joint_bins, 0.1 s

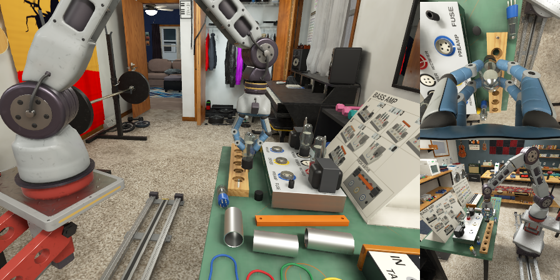R joints 49 28 107 0 48 -162, 626 -392 136, -3 3 -100, -38 93 4, 21, tips 19 -18 146, 18 19 146, -18 18 145, -18 -17 146. Torso joints 385. Camera -29 -609 391, 83 44 -34, 47 -88 1

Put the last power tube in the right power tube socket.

128 136 109 127 142 129 13 128 128 128 128 128 128 128 128 128 128 128 128 128
